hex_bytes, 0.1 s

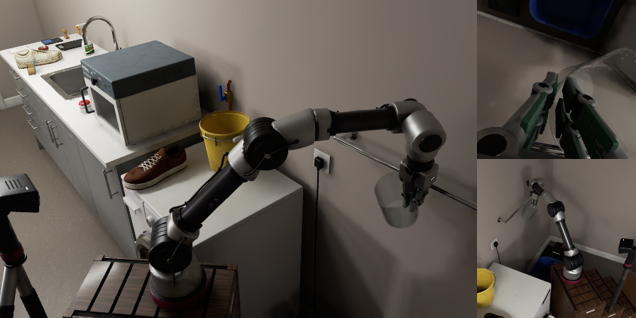R 444 777 946, 12 98 17, -63 -6 78, 10. Camera 1089, -3 54 84, 100 5 0

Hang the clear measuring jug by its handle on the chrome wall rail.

8027F6804800800800FF3
